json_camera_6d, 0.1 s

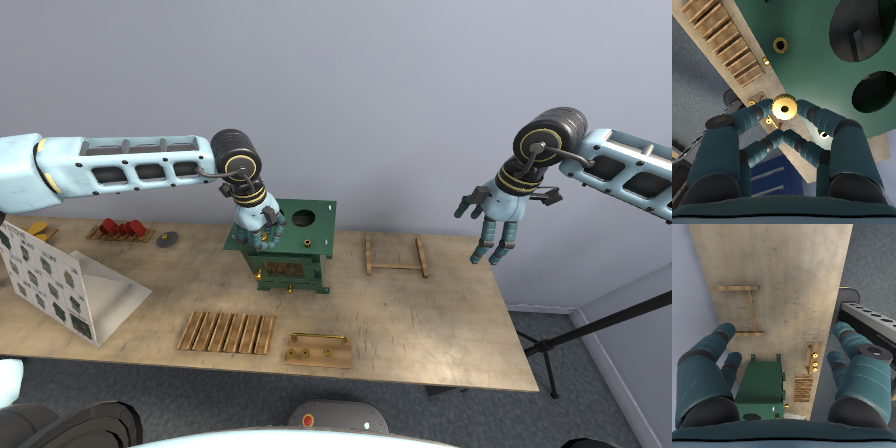R 292 21 505, -2 65 76, -5 76 -65, 101, tips 19 -59 131, 19 59 131, -19 59 131, -19 -59 131. L -158 35 551, 0 64 77, 55 -64 54, 18, tips 18 18 130, 19 -16 131, -19 -6 127, -19 6 127. Base. Camera 783, 0 -64 -77
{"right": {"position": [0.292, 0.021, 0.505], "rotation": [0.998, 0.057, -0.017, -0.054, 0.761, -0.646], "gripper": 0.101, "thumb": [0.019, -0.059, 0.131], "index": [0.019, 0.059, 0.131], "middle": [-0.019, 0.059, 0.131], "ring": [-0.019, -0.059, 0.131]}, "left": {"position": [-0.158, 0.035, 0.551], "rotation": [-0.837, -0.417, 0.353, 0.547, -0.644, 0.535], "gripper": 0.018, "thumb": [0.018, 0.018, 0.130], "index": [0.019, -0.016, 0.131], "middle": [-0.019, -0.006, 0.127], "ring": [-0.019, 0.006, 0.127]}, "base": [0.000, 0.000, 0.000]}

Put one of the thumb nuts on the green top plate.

{"right": {"position": [0.292, 0.021, 0.505], "rotation": [0.998, 0.057, -0.017, -0.054, 0.761, -0.646], "gripper": 0.102, "thumb": [0.019, -0.059, 0.131], "index": [0.019, 0.059, 0.131], "middle": [-0.019, 0.059, 0.131], "ring": [-0.019, -0.059, 0.131]}, "left": {"position": [-0.201, -0.008, 0.583], "rotation": [-0.838, -0.420, 0.349, 0.546, -0.645, 0.535], "gripper": 0.002, "thumb": [0.018, 0.004, 0.125], "index": [0.020, 0.006, 0.121], "middle": [-0.019, 0.005, 0.121], "ring": [-0.019, -0.005, 0.121]}, "base": [0.000, 0.000, 0.000]}
